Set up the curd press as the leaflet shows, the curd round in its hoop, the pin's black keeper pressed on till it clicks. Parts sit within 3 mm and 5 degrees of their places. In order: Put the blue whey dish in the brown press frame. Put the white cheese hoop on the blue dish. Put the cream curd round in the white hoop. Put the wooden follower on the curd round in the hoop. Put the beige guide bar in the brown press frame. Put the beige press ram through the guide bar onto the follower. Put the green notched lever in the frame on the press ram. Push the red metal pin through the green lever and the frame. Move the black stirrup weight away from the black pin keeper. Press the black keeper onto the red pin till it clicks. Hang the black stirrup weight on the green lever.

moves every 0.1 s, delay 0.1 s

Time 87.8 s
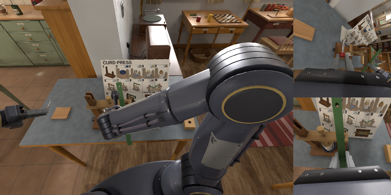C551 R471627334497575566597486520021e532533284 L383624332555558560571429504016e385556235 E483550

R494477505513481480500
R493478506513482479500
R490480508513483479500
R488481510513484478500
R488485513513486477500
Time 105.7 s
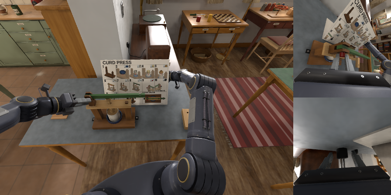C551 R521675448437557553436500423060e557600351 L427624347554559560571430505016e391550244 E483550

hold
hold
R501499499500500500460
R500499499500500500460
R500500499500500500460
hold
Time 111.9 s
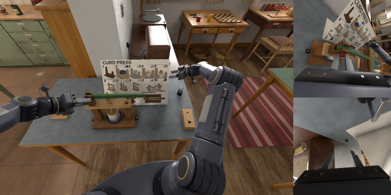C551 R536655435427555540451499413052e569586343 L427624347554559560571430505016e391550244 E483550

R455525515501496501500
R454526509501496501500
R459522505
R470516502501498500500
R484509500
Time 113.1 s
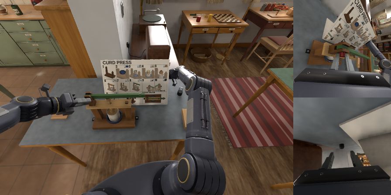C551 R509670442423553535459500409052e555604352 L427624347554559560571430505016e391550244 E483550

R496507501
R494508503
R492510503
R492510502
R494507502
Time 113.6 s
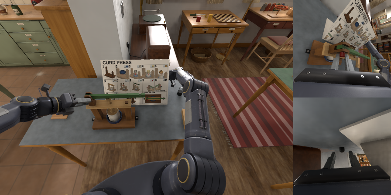C551 R506674444422553534459499409042e553609353 L427624347554559560571430505016e391550244 E483550

R497504501
hold
hold
R500499500
R500499500501500500460
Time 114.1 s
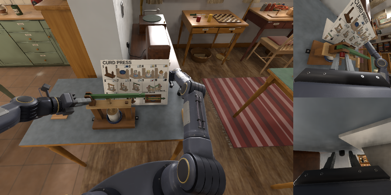C551 R504677444422553534459499409042e552612353 L427624347554559560571430505016e391550244 E483550

R500499499501500500460
R501499499500500500460
hold
hold
R500499499500500500471
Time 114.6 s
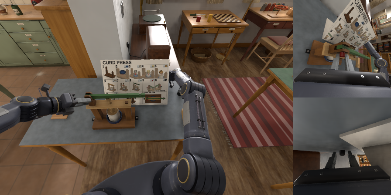C551 R504677444422553535459500409029e552612353 L427624347554559560571430505016e391550244 E483550

hold
hold
hold
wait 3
R507492499
R515484498
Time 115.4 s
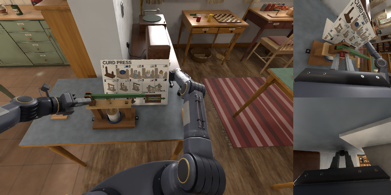C551 R504676444422553534459500409016e551612353 L427624347554559560571430505016e391550244 E483550

R526472494
R534464490
R538458485
R536459481
R536459477
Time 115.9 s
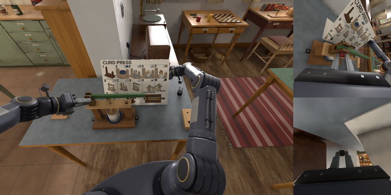C551 R520660440423553535459500409016e560598349 L427624347554559560571430505016e391550244 E483550

R534460475
R532461472
R531461469
R528462464
R523466464
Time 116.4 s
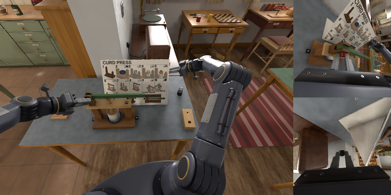C551 R537639426423553535459500409016e571576337 L427624347554559560571430505016e390551245 E483550

R513479476
hold
R500500499
hold
R500496498501499500500
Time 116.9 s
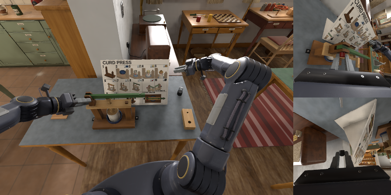C551 R542632418422553534459500409016e574566329 L427624347554559560571430505016e390551245 E483550

R499483490505495498500
R497469482510490495500
R491463483515485492500
R484464487518480490500
R479468490520478490500
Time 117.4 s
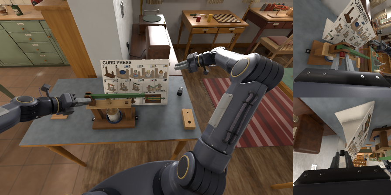C551 R539620412421554530476518405016e574560323 L427624348554559560571430505016e390551245 E483550

R477472490521478491500
R476478490520479492500
R474480489521478492500
R475485488521478493500
R474488488521478494500
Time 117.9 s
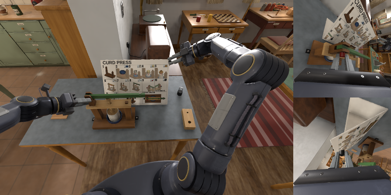C551 R527607407420557520519554418016e570555320 L427624348554559560571430505016e390551245 E483550

R474491488520478494500
R474492488520477495500
R474494488521477496500
R475497488521478496500
R475498488521477497500
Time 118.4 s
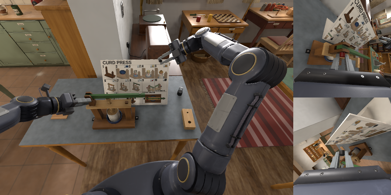C551 R513603401420559509551575459016e568553319 L427624347554559560571430505016e390551245 E483550

R475499488520477497500
R475500488521477498500
R475501488521477499500
R477502489520477499500
R477503489520477500500
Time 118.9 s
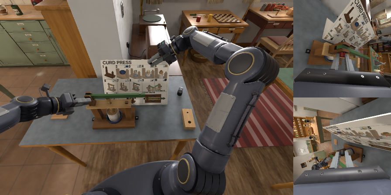C551 R500604395421561498560579513016e566554321 L427624348554559560571430505016e391551245 E483550

R476503489521476501500
R477503489521477502500
R477504489521477502500
R478505488520477502500
R478505489520477503500
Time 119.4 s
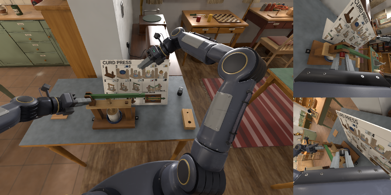C551 R487606389422562487541565563016e563557325 L427624347554559560571430505016e391551245 E483550

R477505489521476504500
R477505489520476505500
R477506489519477505500
R477507488520477506500
R478506489520477507500
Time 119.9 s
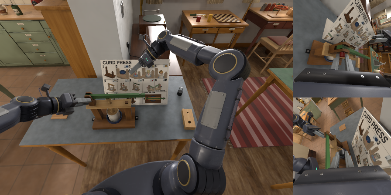C551 R474609384425562477502537593016e560561331 L427624347554559560571430505016e391551245 E483550

R478506489519477507500
R476506489519476508500
R475506488519476509500
R476507489519477509500
R476507489518478510500
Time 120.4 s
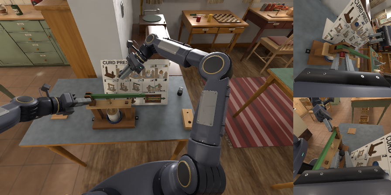C551 R462613378428561466458501591016e555567337 L427624347555559560571430505016e391551245 E483550

R475507488518477510500
R474507489518477511500
R473507488518477512500
R472508488518477513500
R471508488517477513500
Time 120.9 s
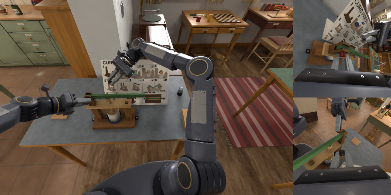C551 R448617372433560456429464560016e546575344 L427624347555559560571430505016e391551244 E483550

R470508488517478513500
R468508489517478514500
R466509490516478515500
R465510492515479514500
R472508496511484511500
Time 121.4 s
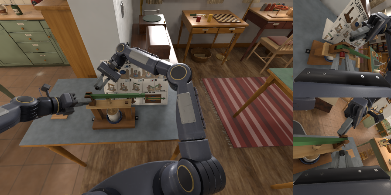C551 R431622366438557447427433514016e530586348 L427624347555559560571430505016e391551244 E483550

R481505498508490508500
R491502500504495504500
hold
hold
hold
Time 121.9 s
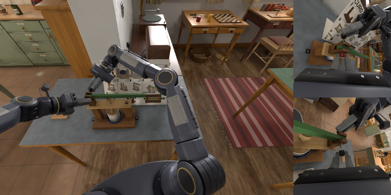C551 R423624366440557444433426497016e518592348 L427624347555559560571429505016e391551244 E483550

hold
hold
R502499500
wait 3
R502499498
hold
R502500497
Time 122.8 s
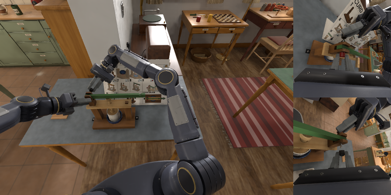C551 R424624366440557444433426497016e519592348 L427624347555559560571429505016e391551244 E483550

R501500496
R502500495501499501500
R502499495
R502499494500500500500
R501499493
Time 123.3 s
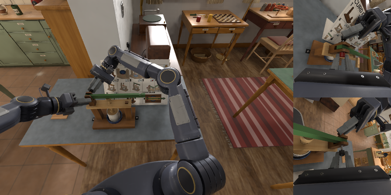C551 R424624364440557444433426496016e521591348 L427624347555559560571430505016e391551245 E483550

R502500493
R502499492
R502499493
R502499493
R502499493
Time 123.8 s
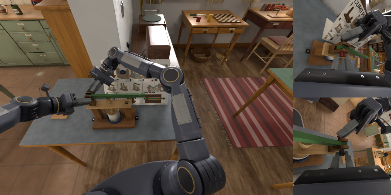C551 R424624361439557445433426497016e524589348 L427624347555559560571429504016e391551244 E483550

R502499492
hold
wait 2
R502499497500499500500
R501499501500500500500
R501499502
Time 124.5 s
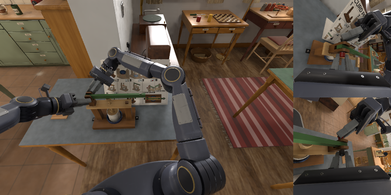C551 R424624361439557445433426497016e525589348 L427624347555559559571429504016e391550244 E483550

hold
R502499501
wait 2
R502499501500501500514 L501499501500500500515
L501499501500500500514
hold
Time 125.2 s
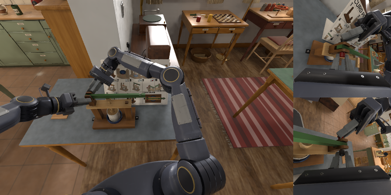C551 R424624361439557445433426497016e524589348 L427624347555559559571429504016e391551245 E483550

hold
hold
L501499499
R502498501 L500498497
R504496505 L498496492
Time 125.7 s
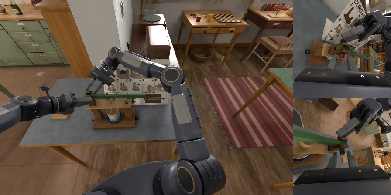C551 R424624362439557445433426498030e524589348 L427624348555559560571429504030e391551245 E483550

R509492509500500500521 L494491485
R515488513 L489486476
R528487512501501498500 L481482469
R543489505502502494500 L471479466
R555492503502503492500 L462476467
